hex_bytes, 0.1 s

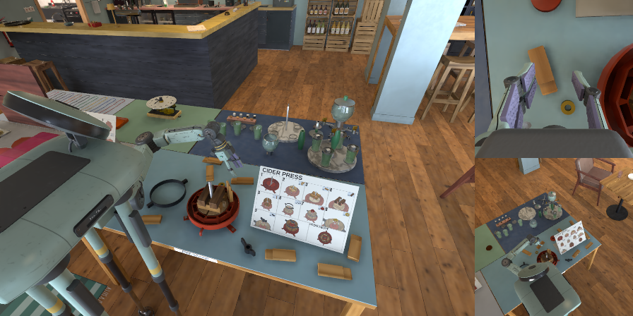R -38 832 967, 43 90 -9, -36 8 -93, 56. Base. Camera 952, -2 62 79, 100 4 0

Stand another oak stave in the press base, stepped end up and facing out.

7D37A988E82E86772E886800800800
